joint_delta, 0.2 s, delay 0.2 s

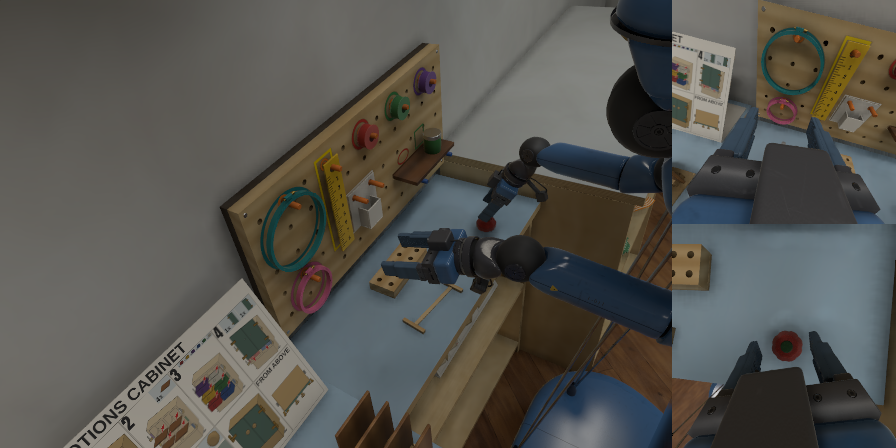R joints 11 -10 96 14 -59 -30, 468 -245 76, 49 12 -87, 24 -97 0, 67. L joints 5 -35 138 -6 -26 6, 433 257 355, 96 13 -24, 13 -99 0, 69. Torso joints 791. Base. Camera 37 819 1016, 53 -56 -64, -80 -57 -17

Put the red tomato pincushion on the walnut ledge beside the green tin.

R502514423515559471500 L500500500499500501500 B500500500
